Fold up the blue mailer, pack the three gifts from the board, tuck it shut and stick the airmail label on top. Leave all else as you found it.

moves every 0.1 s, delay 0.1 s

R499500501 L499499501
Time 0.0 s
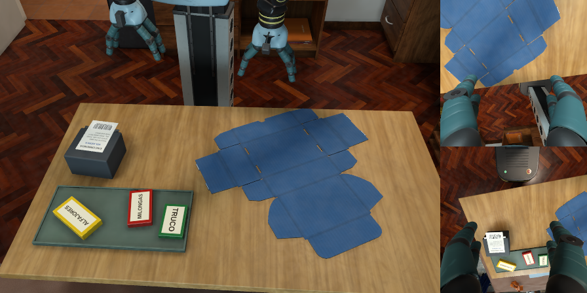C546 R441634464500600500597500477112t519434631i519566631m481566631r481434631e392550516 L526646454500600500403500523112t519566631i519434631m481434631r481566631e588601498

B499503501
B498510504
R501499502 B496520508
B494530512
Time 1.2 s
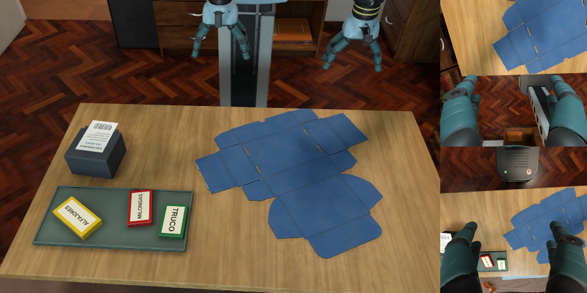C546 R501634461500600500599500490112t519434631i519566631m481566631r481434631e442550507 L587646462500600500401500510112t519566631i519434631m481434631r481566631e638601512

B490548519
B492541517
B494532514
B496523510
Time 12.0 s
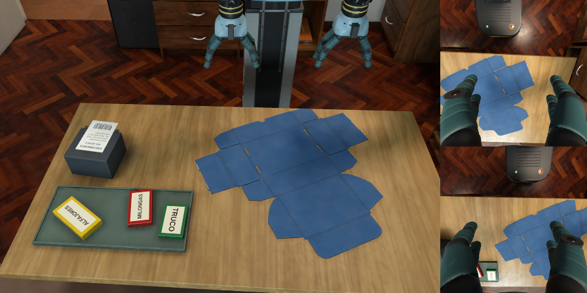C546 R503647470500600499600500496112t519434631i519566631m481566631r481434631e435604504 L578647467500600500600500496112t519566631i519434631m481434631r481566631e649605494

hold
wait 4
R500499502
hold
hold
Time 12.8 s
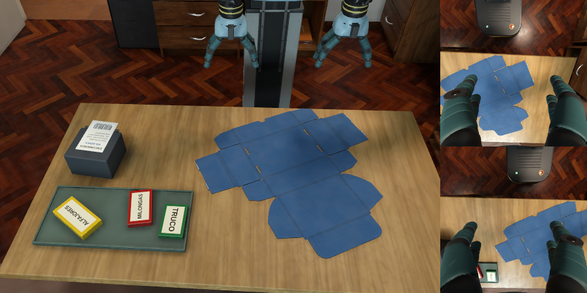C546 R503647470500600500600500496112t519434631i519566631m481566631r481434631e435605504 L578647467500600500600500496112t519566631i519434631m481434631r481566631e649605494

hold
R502505487498499499500t500502501i500497501m500497501r500503501 L500507492498500501500t500498501i500503501m500503501r500497501
R505511472495499498500t500507502i500490503m500490503r500510503 L501514482496500503500t500493502i500511503m500511503r500489503
R507518455491499497500t500504501i500494502m500494502r500506502 L502521473495500504500t500496501i500506502m500506502r500494502
R509522445489499496500t500511503i500482504m500482504r500518504 L503524469494500504500t500488503i500519504m500519504r500481504
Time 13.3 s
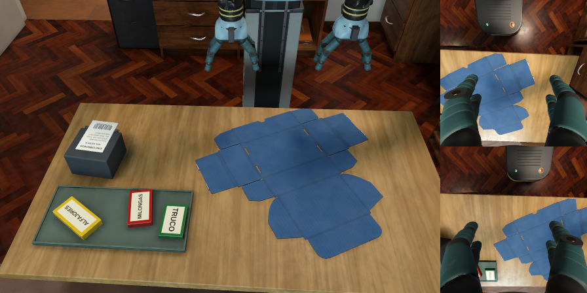C546 R504649466501600498600499497111t519436632i519563632m481563632r481437632e436605503 L578649465498600498600502496111t519564632i519437632m481437632r481563632e649606494

R510525440487499496500t500501498i500500498m500500498r500500498 L503525468494500504500t500499498i500500498m500500498r500500498
R510525438486499495500t500500498 L502525469493501505500t500500498
R510525438486498495500t500498498i500505497m500505497r500495497e517510488 L502524469493501505500t500502498i500495497m500495497r500505497
R510525438486498495500t500503499i500500498m500500498r500500498e520510487 L502524469493500505500t500497499i500500498m500500498r500500498
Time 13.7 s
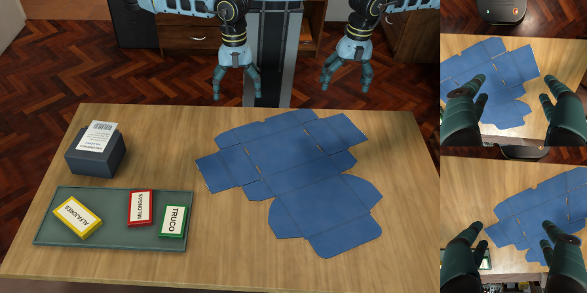C546 R507657445506599485600494498098t519442632i519556633m481556633r481444633e442609498 L578658453493599492600507495097t519558632i519444633m481444633r481556633e649610494

R510525437486498495500i500497499m500497499r500503499e523510486 L502524468493500505500t500496500i500503499m500503499r500497499
R510525437486499495500t500504500i500496500m500496500r500504500 L502525468493500505500t500496500i500503500m500503500r500496500
R510525437486499495500t500504500i500496500m500496500r500504500 L502525468493501505500t500496500i500504500m500504500r500496500e495508498
R510526438485499496500t500506501i500492501m500492501r500508501 L502525468493501505500t500493501i500510502m500510502r500490502
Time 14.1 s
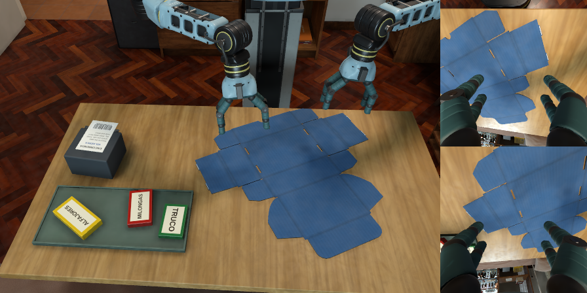C546 R510666422512595471599488502095t519445631i519555631m481555631r481445631e450613493 L579667441487598485599512494094t519555631i519445631m481445631r481555631e648613495

R509526439486499496500t500515501i500478501m500478501r500522501 L502527469493500505500t500496500i500504500m500504500r500496500
R509527443486499496500t500504500i500496500m500496500r500504500 L502530470493500505500t500496500i500503500m500503500r500497500
R507531456489499496500t500507500i500490500m500490500r500510500 L502533477t500495500i500508500m500508500r500492500
R505534470492499498500t500496499i500507499m500507499r500493499 L501535485496500502500t500483500i500526499m500526499r500474499
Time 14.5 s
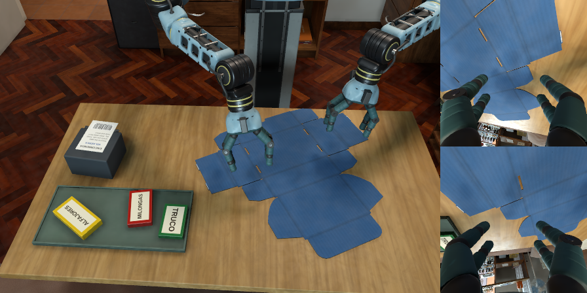C546 R513676400517589457599484506070t519456632i519542632m481542632r481458632e463618488 L579677430481596478598518493083t519550632i519451632m481451632r481549632e645617494

R502534485495500499500 L501533494t500496500i500505500m500505500r500495500
R500531495 L500529499t500505499i500494499m500494499r500507499
R500527500 L500524501t500510499i500486499m500486499
R499522502 L500519501
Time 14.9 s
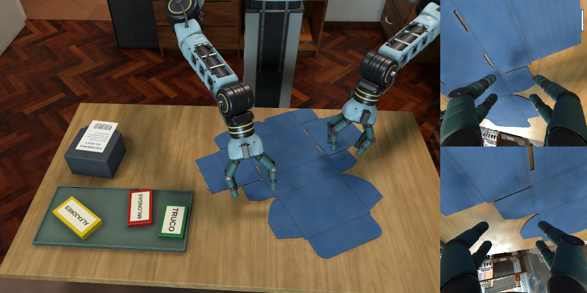C546 R514688391519585452598482507079t519452631i519547632m481547632r481453632e473623487 L579689425479595476598519492065t519543632i519461632m481461632r481539632e643622494

R500513502 L500512501
hold
hold
Rt502498501
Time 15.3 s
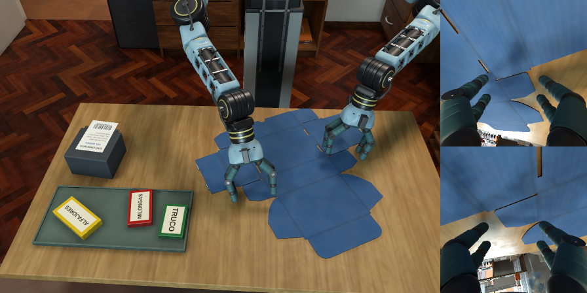C546 R514691392518585450598484508080t517453631i519548631m481548631r481452631e476625487 L579692426480595475598519492079t518547631i519452631m481452631r481548631e642624493

Lt501502501
R500507501 L499506500t501503501
R504505505 L498505500
R509503512t503497500 L496504501
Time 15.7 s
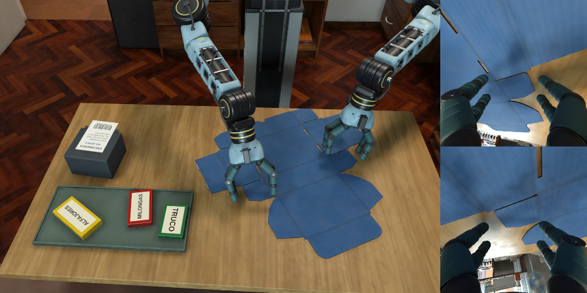C546 R515691392517585450599485508080t517452631i519548631m481548631r481452631e477625487 L579692426481595475598518492079t518547631i519452631m481452631r481549631e641624493

R509502518502500497500 L495504502
R505502524503500497500 L494503503t501502501
R499502529505500497500t503502500 L494502504
R493503534507500498500t503503500e469499508 L494501504t501498501
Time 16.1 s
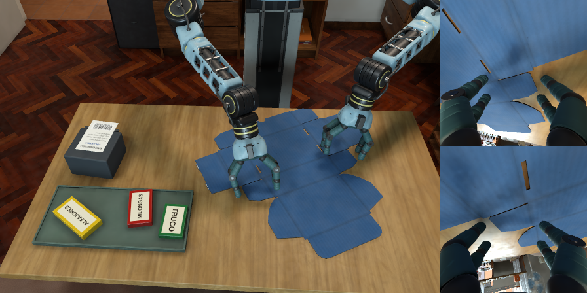C546 R517691396518586451598484508084t518448631i519548631m481548631r481452631e471626488 L578692426481595475598517492084t518552631i519452631m481452631r481549631e641624493

R490503538509500498500 L494501504
R489503540509500498500 L494501504t502495501
R489503540510500498500 L494501505t501494500
R490504540510501498500 L494502507t501493500
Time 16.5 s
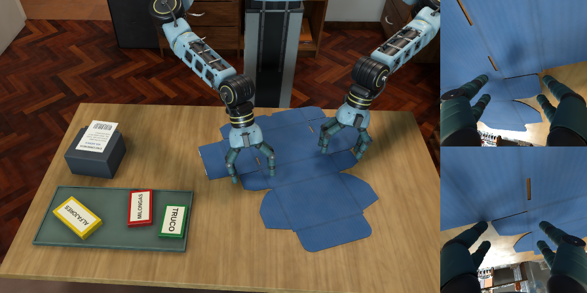C546 R515691408518589458598483507080t520452631i519548631m481548631r481452631e460625491 L576692427481595475598518492085t519553631i519452631m481452631r481549631e641624493

R490504540509501498500 L495502507500499502500t501493500
R491504541509501499500 L495501508e501498500
R492504540509500499500t501499501 L494501507
R493504536509500499500t500499501 L494501506t500497501
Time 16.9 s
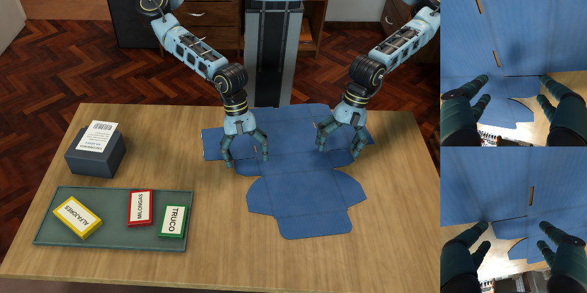C546 R512692422519592467598482505080t520452631i519548631m481548631r481452631e451625496 L575692429480595475598519492080t519548631i519452631m481452631r481549631e641624493

R496503526 L495501504
Rt500499500 Lt499498501
Rt500498500
Lt500499500
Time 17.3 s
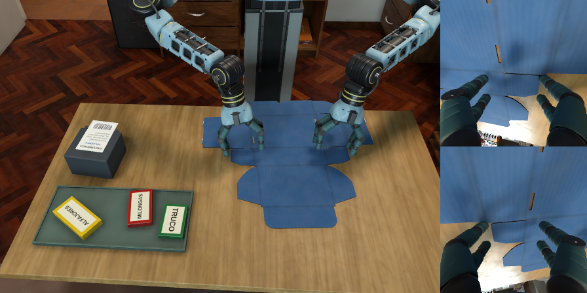C546 R510692431519595474598481504080t519452632i519548631m481548631r481452631e447624499 L573692430480595475598519492079t519548631i519452631m481452631r481549631e641623493

R499503502
R499502502 L499501501
R499498502e500495500 L499497501e500497500
R499491502e500488500 L499489501e500489500
R499484501t501498500e500482500 L500483501e500483500
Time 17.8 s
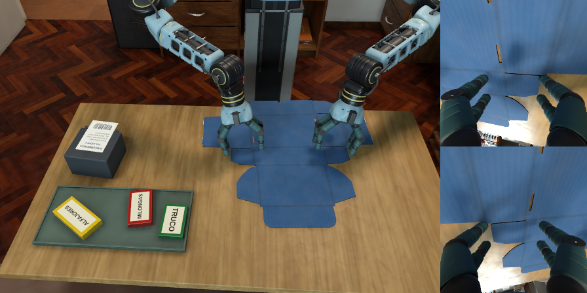C546 R510692431519595474598481503081t519451632i519548631m481548631r481452631e447624499 L573692430479595475598519492079t519547631i519452631m481452631r481549631e641623493

R500482501t500500499e500482500 L500482502t500501500e500483500
R500488502e501489499 L500488502t500502500e499489500
hold
hold
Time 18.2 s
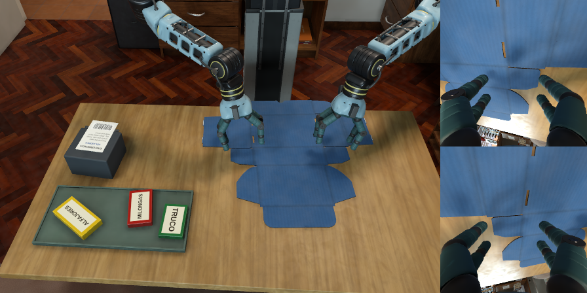C546 R510687432520595474598480503081t519451631i519548631m481548631r481452631e446618499 L573686430479594475598520492080t519548631i519452631m481452631r481549631e641618493

hold
hold
hold
R500485502500499500500 L500485502t500501500i500498500m500498500r500501500
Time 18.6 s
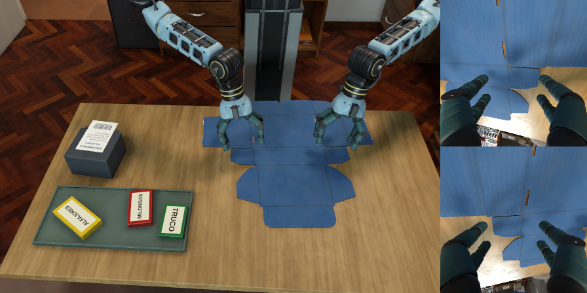C546 R510687432520595474598480503081t519451631i519548631m481548631r481452631e446618499 L573686430479595475598520493081t519549631i519452631m481452631r481549631e641617493

R501472505500497501500t500501501 L496474504502500498500
R503469517498490505500t500507500i500493500m500493500r500507500 L481480514509499493500
R506477531497481510500t500505500i500496500m500496500r500504500 L465496524516498488500t500501500r500501500
R507490541496475514500t500504499 L458515528519497485500
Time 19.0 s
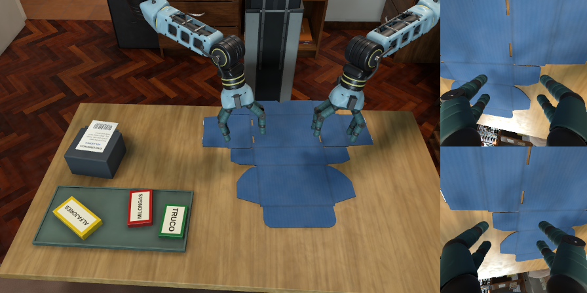C546 R511678435518595474598484510075t519454631i519546632m481546632r481454632e445615499 L570680433483597480599516494083t519549631i519450631m481450631r481549631e640615491

R508498545495472515500t500505500i500494500m500494500r500506500 L461526526518498485500
R508502546495471516500t500513499i500480498m500480498r500520498 L474532519512499490500
R510503547495471516500t500504492i500496492m500496492r500504492 L488532511506499495500
R511504546495471516500t500501490i500500490m500500490r500500490e503496496 L497528505
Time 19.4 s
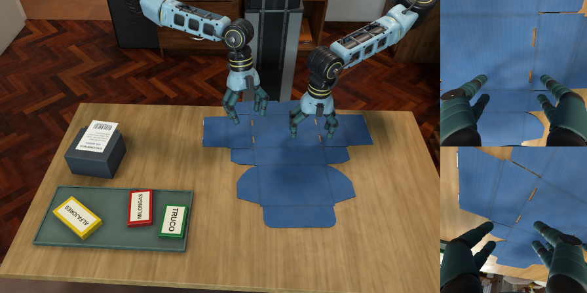C546 R513677450509596473590503543055t519464630i519535631m481535631r481465631e442613501 L558690441500600499600500498083t519550631i519450631m481450631r481550631e622619484

R512506545495471515500t500497490i500505490m500505490r500495490 L501522502
R512508542495470515500t500502493i500500492m500500492r500500492 L501513501
R513511540495470515500t500502499i500496499m500496499r500504499
R515514535495469514500t500510497i500485496m500485496r500515496
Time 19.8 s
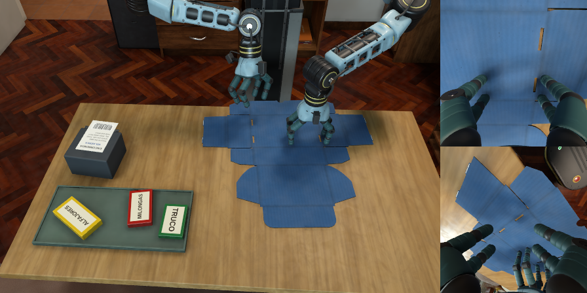C546 R518679466502595468567522571057t519464619i519537620m481537620r481463620e443612499 L558695442500600500600500499084t519550631i519450631m481450631r481550631e618622484

R517517532495469513500t500507494i500494494m500494494r500506494
R518518530495469513500i500497494m500497494r500503494
R519519528495469512500t500502495i500500494m500500494r500500494
R518518525495472511500t500502497i500498496m500498496r500502496
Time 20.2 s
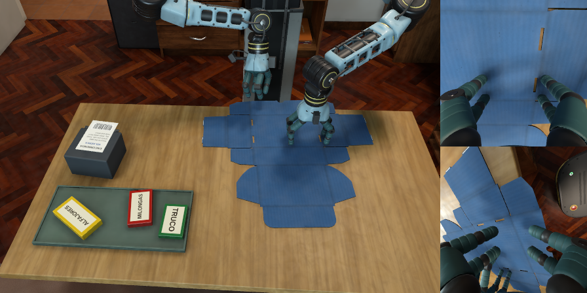C546 R524685477499593462531536588041t519472613i519529615m481529615r481471615e450615496 L557695442500600500600500499084t519550631i519450631m481450631r481550631e618622484

R515516522496475510500t500501499i500499498m500499498r500501498 Lt499499500m500499500
R510510515497484506500t500505498i500493497m500493497r500507497 Li500499500
R504504507499492503500t500501499i500499498m500499498r500501498
R501501502t500504498i500494498m500494498r500506498
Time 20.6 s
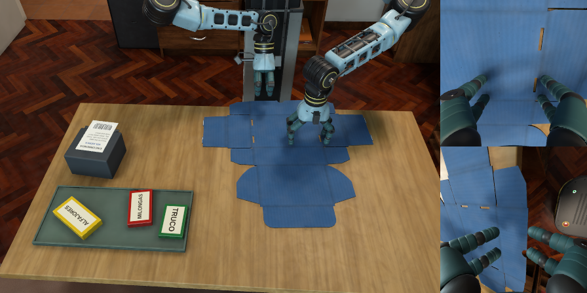C546 R529690483500591458502542590035t519475611i519526612m481526612r481474612e457618492 L558695442500600500600500499084t519550631i519450631m481450631r481550631e618622484

Rt500498500i500502499m500502499r500498499
Ri500502500m500502500r500498500
hold
hold
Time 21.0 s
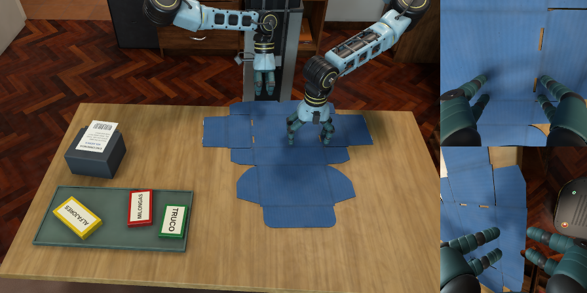C546 R529690484500591458501542591036t519474611i519526611m481526611r481474611e458618492 L558695442500600500600500499084t518550631i519450631m481450631r481550631e618622484

hold
R500500499 Lr500501500
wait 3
R500511500t500499501
R500523499 Lt500499500i500499501
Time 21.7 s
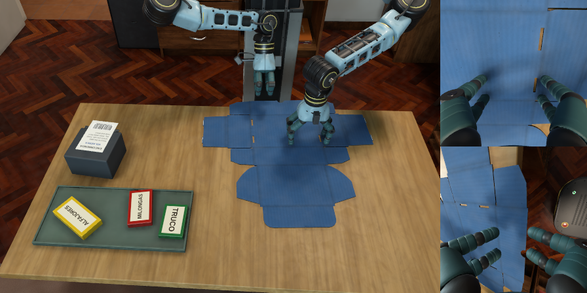C546 R529691483500591458501542591037t519474611i519527611m481527611r481474611e457618492 L558695442500600500600500499084t518550631i519450631m481450631r481550631e618622484

R499531499
R499531500
R500521500
R500511499
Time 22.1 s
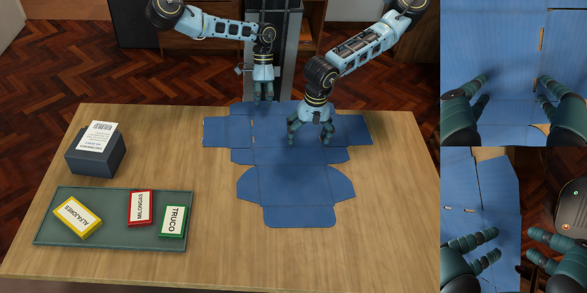C546 R528701483500591458501542591038t519473612i519527611m481527611r481473611e459622493 L558695442500600500600500499084t518550631i519450631m481450631r481550631e618622484

R500503488
R500499479
R500489479498500500500
R500478486496500500500e497485494 Li500499500
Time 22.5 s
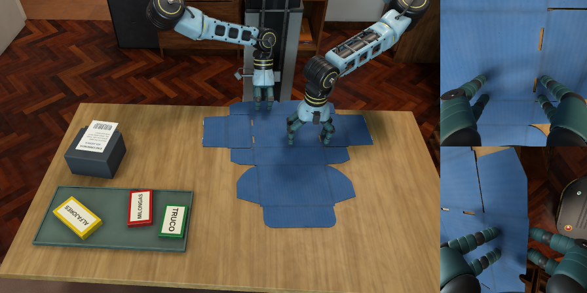C546 R528702479500591458501542591037t519473611i519527611m481527611r481473611e459622493 L558695442500600500600500499084t518550631i519450631m481449631r481550631e618622484

R500469490494500500500
R500466487493500500500
R501468481492500500500
R501471475492500500500 Lt500500501
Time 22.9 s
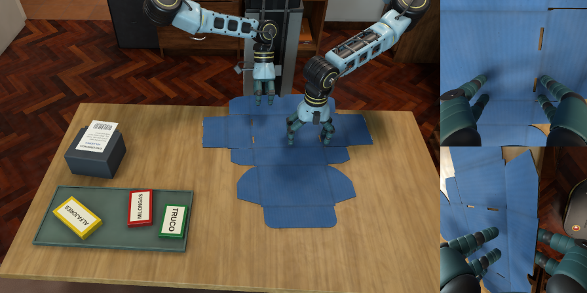C546 R528692474500587451501549587039t519473612i519528612m481528612r481473611e458617492 L558695442500600500600500499084t519550631i519450631m481449631r481550631e618622484

R501477470491500500500
R501484465492500500500 Lm500501500
R501493463
R501501463499500500500
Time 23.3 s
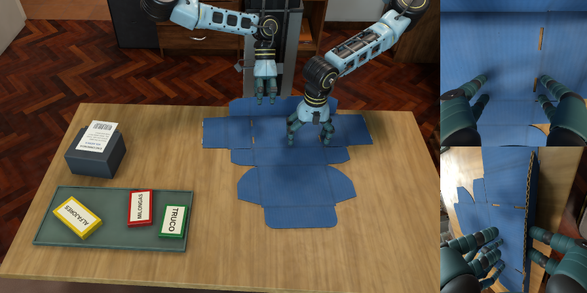C546 R528685464500582443501557582039t519473612i519528612m481528612r481473611e457613490 L557695442500600500600500500084t519550631i519450631m481450631r481551631e618622484

R501511465504501500500
R501519468508501500500
R501525474510500500500 Lr500499500
R500525482509500499500
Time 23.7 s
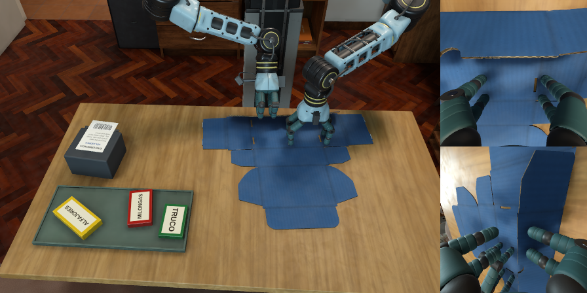C546 R528689453499586448501552586038t519473612i519526611m481525610r481473611e459612489 L557695442500600500600500500085t518551631i519449631m481450631r481551631e618622484

R500510493502501500500i500502502 Lt500498500
R499492504496501500500i500505505m500505506 Lt501499500i500502500m500502500r500498500
R499476514i500507506m500507507 Lt501495501i500508501m500507501r500492501
R499468524500500500500i500506505m500506507 Lt500492501i500513501m500511501r500488501
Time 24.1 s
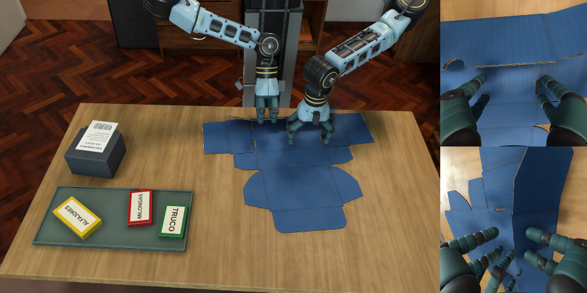C546 R528689452500587451501549587036t519473612i519525610m481524608r481473611e459612489 L558695442500600500600500499087t518552631i519449631m481450631r481551631e618622484

R496469532511501501500i500502501m500505505 Lt500493501i500510501m500509501r500490501
R492476536520501501500t500499501i500501501m500505504r500498502 L501507501t500495501i500508501m500507501r500493501
R484484536523500501500 Li500505501m500503501r500497501
R477490536520499500500t500494504i500505503m500505503r500494505e475487512 Lt500497500i500503500m500502500r500498500
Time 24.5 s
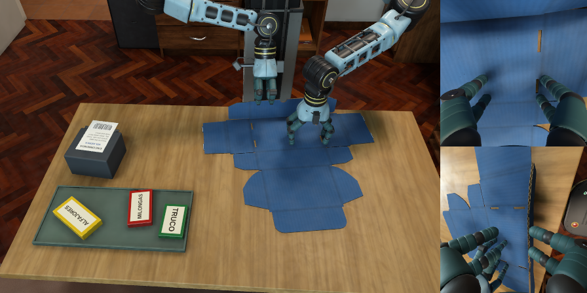C546 R526679463500593463502537593040t519472612i519529613m481531615r481473612e454607490 L557695442500600500600500499082t519550631i519452631m481453631r481547631e618622484

R472494534517500500500t500495504i500504503m500502501 Lt500498500i500502500m500501500r500499500
R470495533515500500500t500492507i500508506m500505504r500492507 Li500501500m500500501
R470496533515500501500m500504503r500494505 Lr500500501
R470496533514500501500t500495505i500507507m500506506r500493507 Lt500499500m500499500
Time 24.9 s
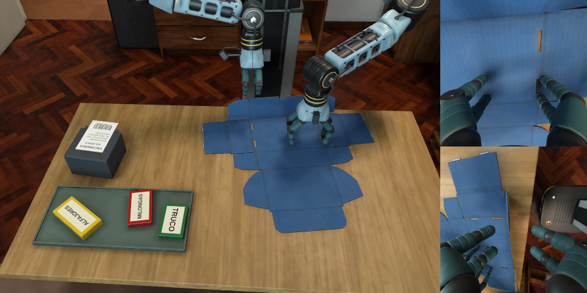C546 R517677476501598482501518598053t519465618i519535617m481535618r481466617e445604496 L557695442500600500600500499082t519550631i519451631m481453631r481548631e618622484

R471496531514500501500t500496504m500504505 Li500500501m500499500r500501500
R474497528513500500500
R482498519
R491499510
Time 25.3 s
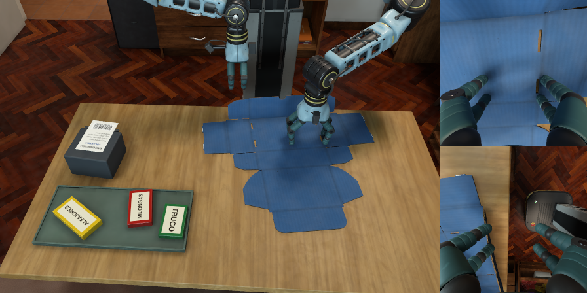C546 R507676487501600498501502600064t519460623i519540623m481540623r481460623e436602504 L557695442500600500600500499082t519550631i519452631m481453631r481548631e618622485

R498500504502500501500
Li500499500m500498500
hold
R500502500499500500500t500498505i500502505m500502505r500497505
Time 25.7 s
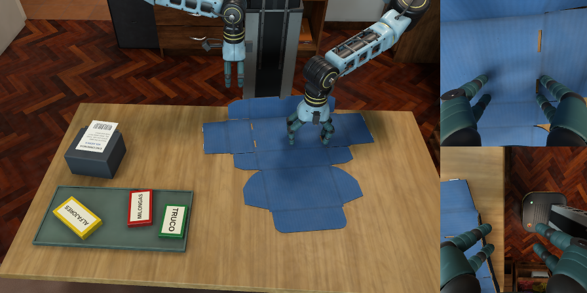C546 R506676488501600500501500600064t519460623i519540623m481540623r481460623e434602506 L557695442500600500600500499082t519550631i519452631m481453631r481548631e618622484

R496511500494499500500
R492521500488497500500t500497506i500505507m500505507r500495507
R489529500483497499500t500497505
R488532500481496499500t500495503i500505503m500505503r500496503
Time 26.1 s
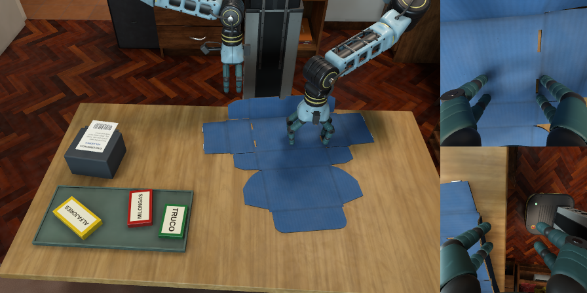C546 R504681488500600491499509600071t519457629i519544629m481544629r481456629e433603507 L557695442500600500600500499082t519550631i519451631m481452631r481547631e618622484

R488533499480496499500m500503501
R489532497481496499500
R493529488486497499500
R497523478492498500500
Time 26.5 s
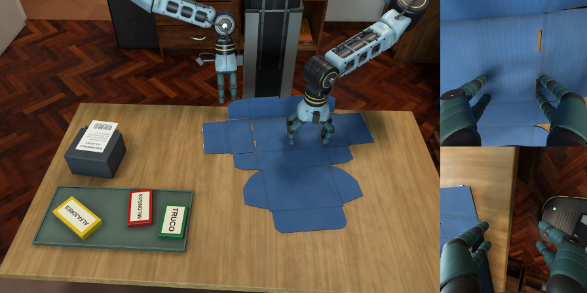C546 R500692487502595469495531595079t519453631i519548631m481547631r481453631e430609513 L557695442500600500600500499082t519550631i519451631m481452631r481548631e618622485

R500512472503499501500
R502500470512500501500e511488480
R505491470516500501500
R510488470515500501500t500501500i500498500m500499500r500502500
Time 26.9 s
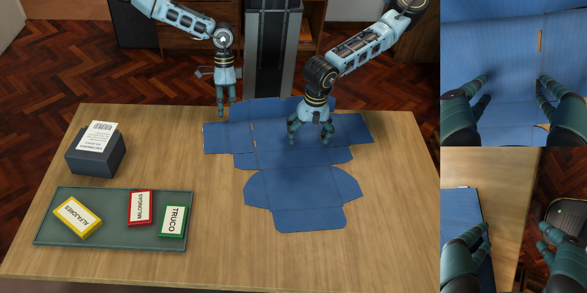C546 R499696477502596473494527596079t519453631i519548631m481547631r481453631e432609510 L557695442500600500600500499082t519550631i519451631m481452631r481548631e618622484

R515489473t500505500i500491500m500492500r500508500
R519493476502500500500t500512500i500482500m500482500r500517500
R520496481t500521498i500469496m500469496r500529496
R519499486499500500500t500522497i500469494m500469494r500529492
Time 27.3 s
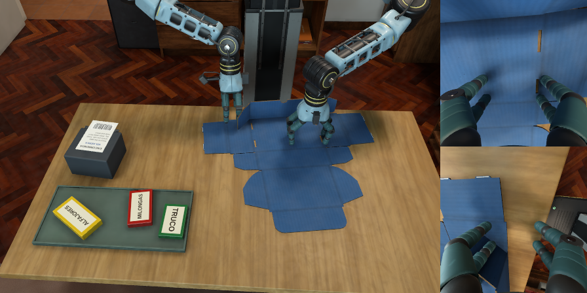C546 R504693468501598483494517598061t519460631i519537631m481537631r481464631e438606502 L557695442500600500600500499082t519550631i519451631m481452631r481548631e618622484

R518500490501500500500t500520495i500471491m500471490r500528489
R517501492503500500500t500510496i500485493m500485493r500515492
R515501494505500500500t500505497i500493495m500493495r500507495
R514501495506500501500t500501493i500500490m500500490r500500490
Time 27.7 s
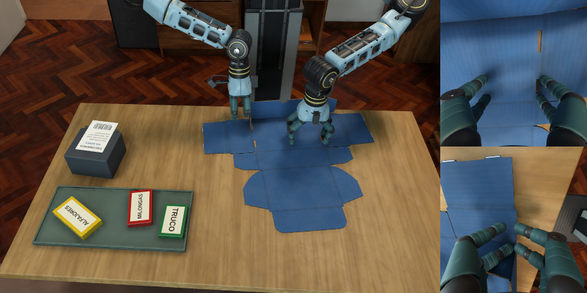C546 R510693464501599485494515599009t519482626i519507623m481508623r481493622e443607498 L557695442500600500600500499082t519550631i519451631m481452631r481548631e618622484

R513501496506500501500t500489491i500523493m500524494r500476493
R514501497506500500500t500494486i500519489m500519487r500478487
R514501498505500500500t500490492i500518495m500520489r500474489
R511501500505500500500t500497494i500506495m500507492r500484488
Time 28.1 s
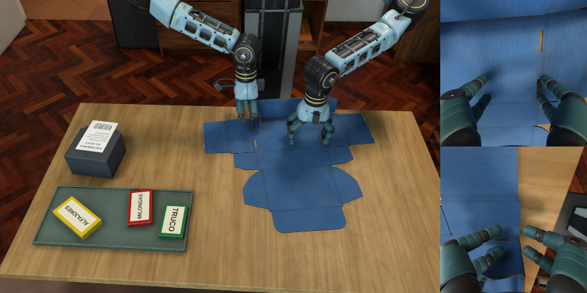C546 R514693463501600492494508600030t519476615i519523614m481524614r481476612e448608494 L557695442500600500600500499082t519550631i519452631m481453631r481548631e618622485

R510501501504500500500i500503498m500501499
R508501500504500500500t500501497i500499497m500501500r500492498
R508502501t500501500i500499500m500498499r500498503
R507502501503500501500t500503499i500494498m500493496r500502502
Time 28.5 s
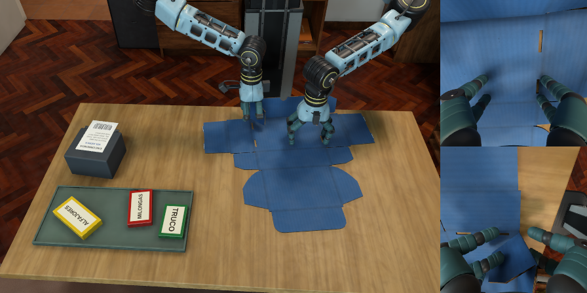C546 R517694463501600497494503600036t519474611i519526611m481526611r481479604e452609492 L557695442500600500600500499082t519550631i519452631m481452631r481548631e618622485

R507502502t500508497i500488495m500486492r500509498
R507502501t500509496i500487494m500485492r500512495
R506502501501500500500t500510495i500486492m500484490r500514492
R506501501t500503498i500494497m500492495r500507496
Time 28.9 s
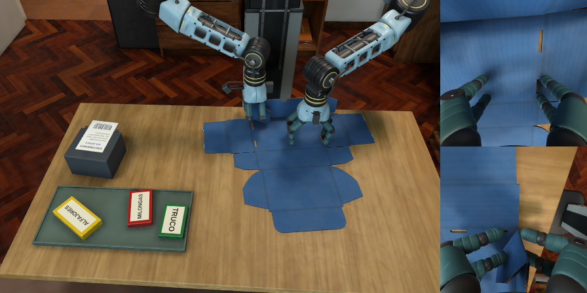C546 R520695464500600500494500600017t519482608i519515606m481517606r481485604e454610491 L557695442500600500600500499082t519550631i519452631m481452631r481548631e618622484

R506500501t500504498m500491498r500508500
R505500500t500499502i500505505m500505505r500494507
R504500500i500502504m500503505r500496506
R504501500t500501500i500498501m500500501r500499502
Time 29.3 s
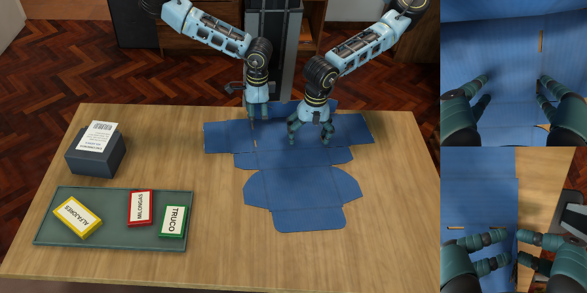C546 R521695464500600500494500600011t519485607i519512606m481513606r481489605e456610490 L557695442500600500600500499082t519550631i519452631m481452631r481548631e618622485

R503501500t500506496i500491495m500492495r500508495
R503501499t500510493i500485489m500486489r500514489
Rm500488491r500512491
R503499499t500504497i500491493m500492494r500509493
